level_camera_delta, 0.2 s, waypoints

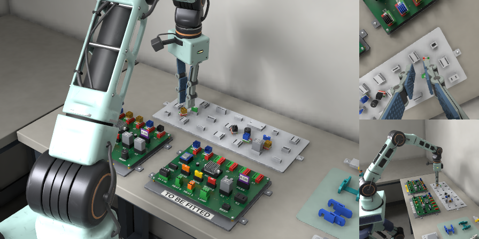R 34 683 1130, 0 100 0, -59 0 81, 21. Base. Camera 749, 1 55 83, 100 -3 0

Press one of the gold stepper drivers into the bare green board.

R496508513501524500500 B500500500
